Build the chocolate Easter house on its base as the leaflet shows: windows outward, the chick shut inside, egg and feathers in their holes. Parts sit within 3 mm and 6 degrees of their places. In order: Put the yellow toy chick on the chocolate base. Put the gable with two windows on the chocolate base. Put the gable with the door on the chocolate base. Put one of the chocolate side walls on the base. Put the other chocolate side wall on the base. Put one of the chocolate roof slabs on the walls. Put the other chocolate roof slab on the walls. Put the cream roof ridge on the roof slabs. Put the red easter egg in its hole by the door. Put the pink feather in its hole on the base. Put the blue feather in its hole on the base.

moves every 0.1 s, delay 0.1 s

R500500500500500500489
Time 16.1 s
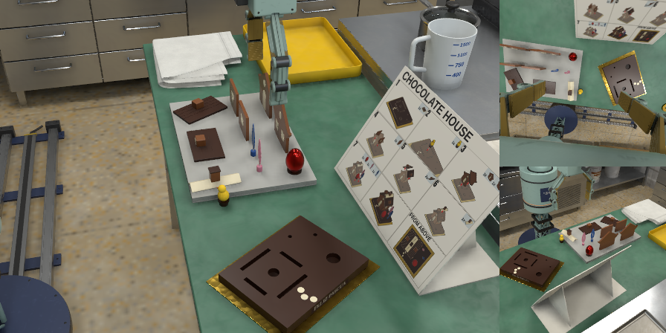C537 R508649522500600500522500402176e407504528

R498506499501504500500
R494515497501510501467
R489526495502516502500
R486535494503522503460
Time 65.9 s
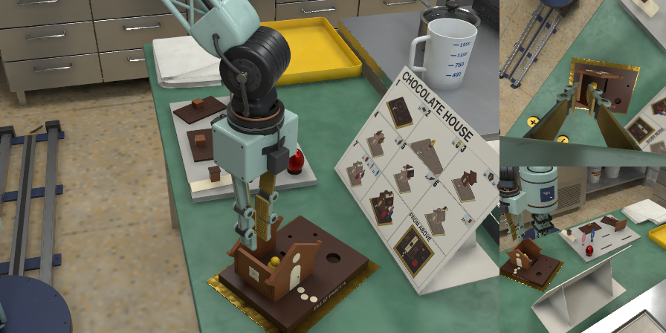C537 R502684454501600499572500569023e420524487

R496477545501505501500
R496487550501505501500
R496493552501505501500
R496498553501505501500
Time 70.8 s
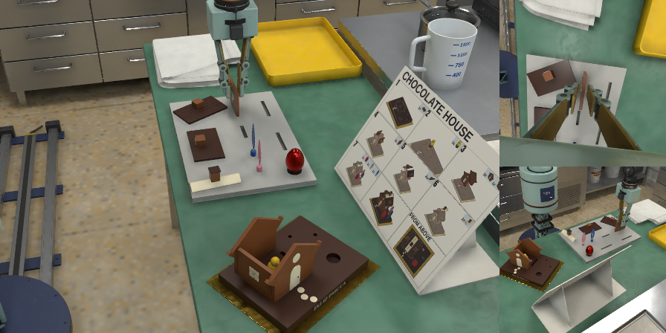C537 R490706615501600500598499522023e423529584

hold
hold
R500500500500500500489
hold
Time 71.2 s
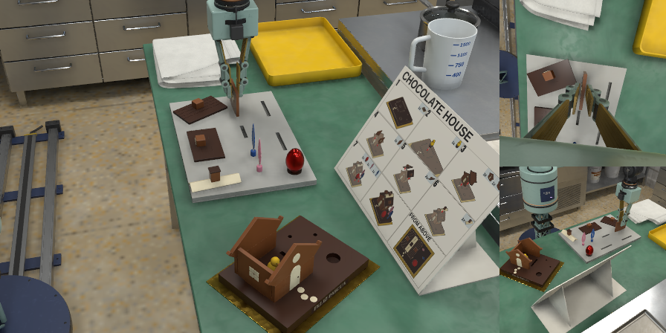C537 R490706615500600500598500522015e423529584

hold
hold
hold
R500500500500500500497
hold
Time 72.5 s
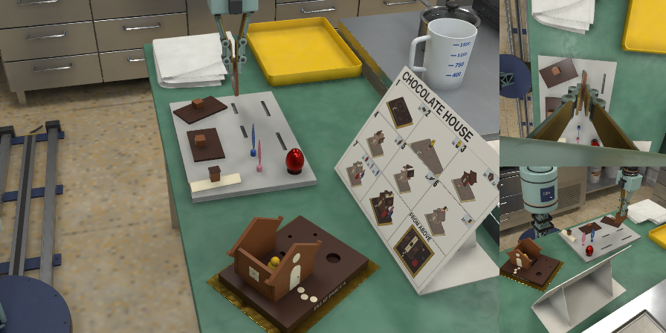C537 R491685611501600500599499514007e414518578

R510468457500522501500
R511479451500524501500
R512486448499526501500
R512492445499527501500
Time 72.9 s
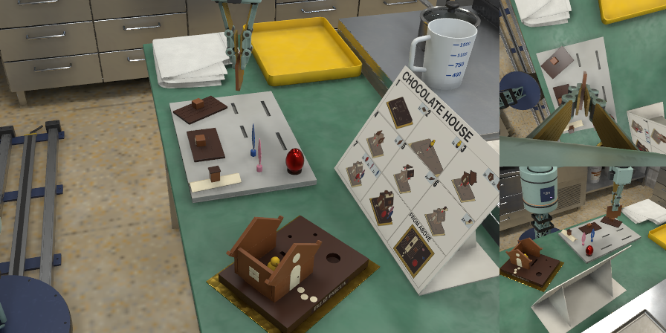C537 R495672591501600501598500480007e410510565

R512497445499527501500
R512500445499527500500
R513502446498527500500
R512503445498528500500
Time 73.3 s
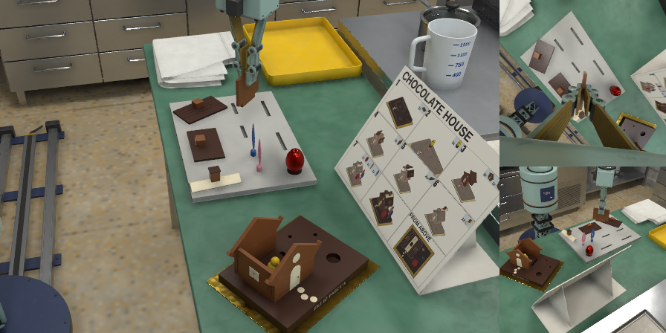C537 R500671567500600502582501442007e411509552

R512503445498528500500
R512503445498527500500
R513504446498527500500
R512504446498527500500
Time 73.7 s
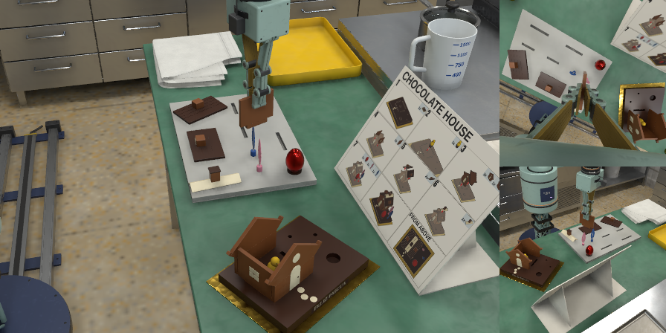C537 R506672540499600502546502411007e416511536

R512503446498527500500
R512503445498527499500
R512504445498527499500
R512503446499527500500
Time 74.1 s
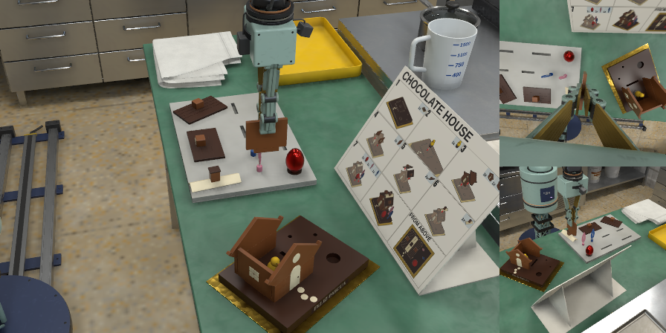C537 R510674519500600501511501401007e419514527

R512503446499527500500
R512504445498527500500
R512504446498527499500
R512506446498527499500
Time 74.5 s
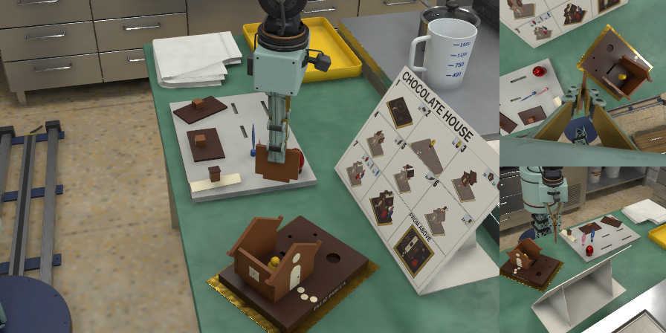C537 R515675495499600502470501405007e422519513

R511506447498526500500
R511508450498524500500
R510510457498521499500
R506511472498514499500
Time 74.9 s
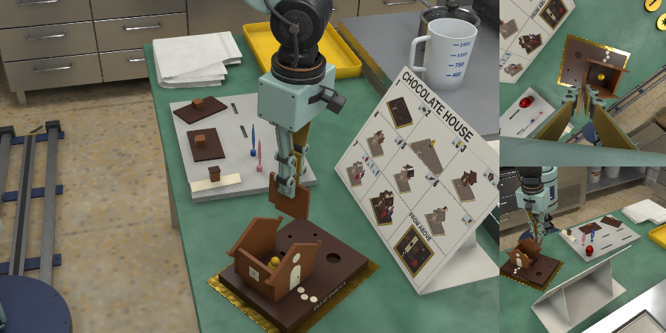C537 R519678473499600502436500423007e427525501

R504511488498506499500
R502509496498502499500
R500504499
hold
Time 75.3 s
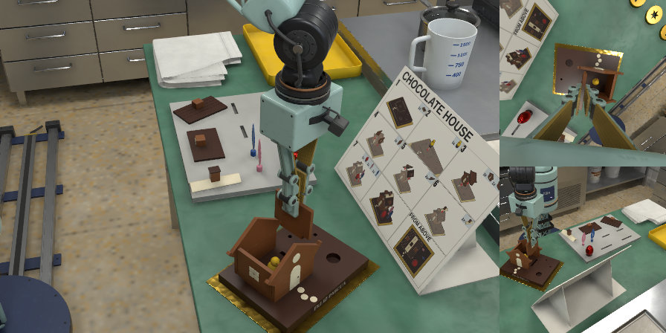C537 R520682467499600501428500430007e429530496

hold
hold
hold
hold
R501502500
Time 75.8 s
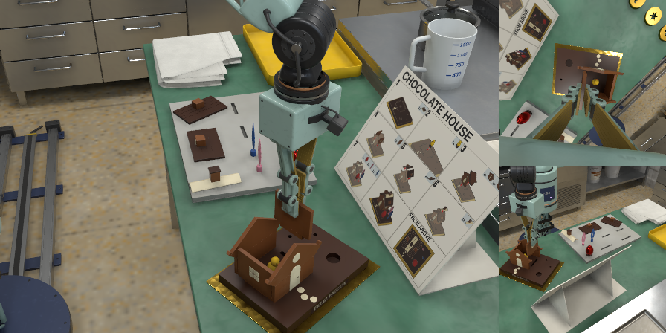C537 R520682467500600500428500430007e429529496

R501505499
R500507499
R500508500
R500514501
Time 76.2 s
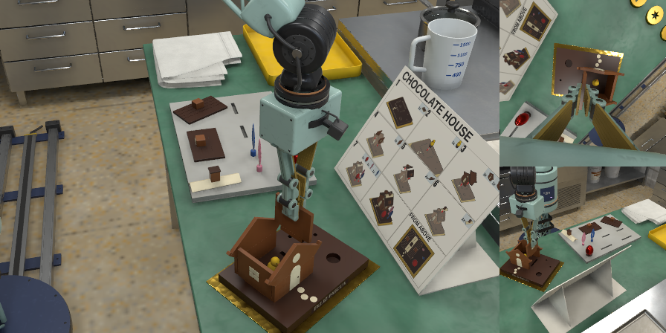C537 R521684467500600500428500430007e430530496

R500521500
R499525500
R500525500
R500521500
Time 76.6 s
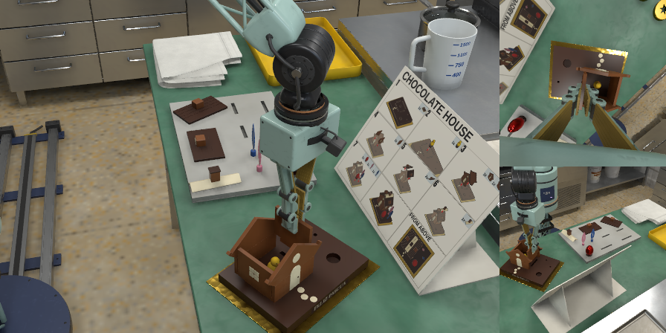C537 R521694467499600500429500430007e433534495

R500516500
R500508500
hold
hold
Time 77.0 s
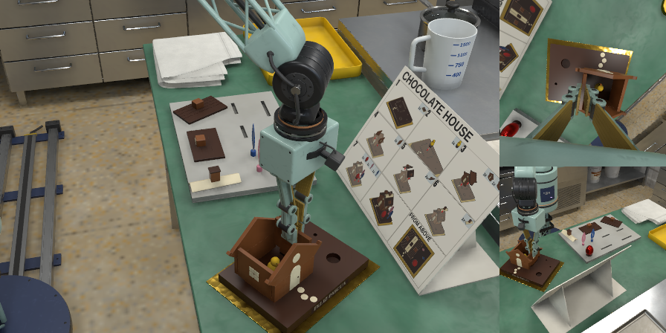C537 R521700467499600500429500430007e436538494

hold
hold
R500501500
R500503500
R500505500
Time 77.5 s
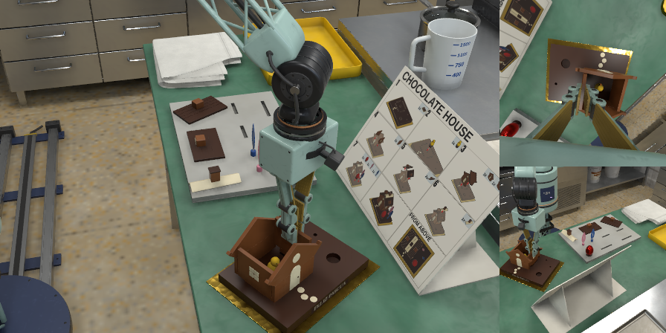C537 R521700467500600500429500430007e436538494

R500505500
R500504500
R500504500
R500504500
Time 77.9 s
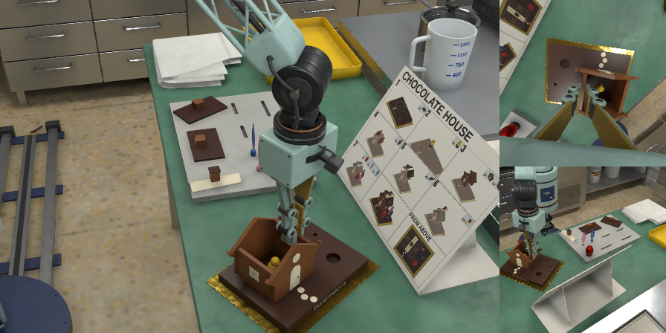C537 R521702467500600500429500430007e436539494

R500505500
hold
hold
hold
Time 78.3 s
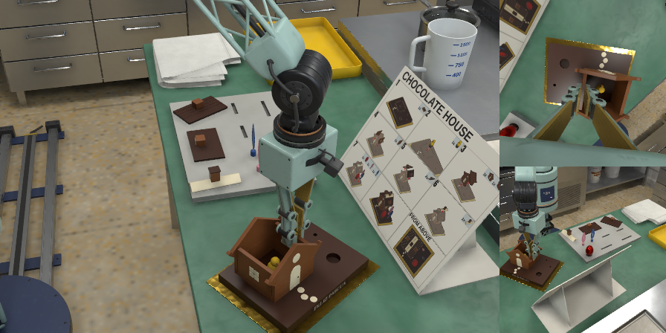C537 R521703467500600500429500430007e437540494

R500501500500501500516
hold
R500501500500500500500
hold
hold
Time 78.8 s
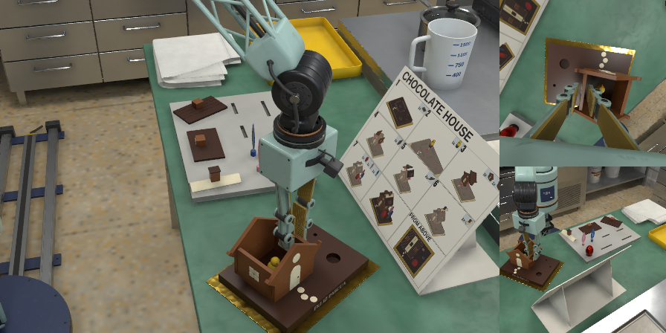C537 R521704467500600500428500431023e437540494

hold
R499489500
R499478501
R498468503500499500500
R497467508500497501504
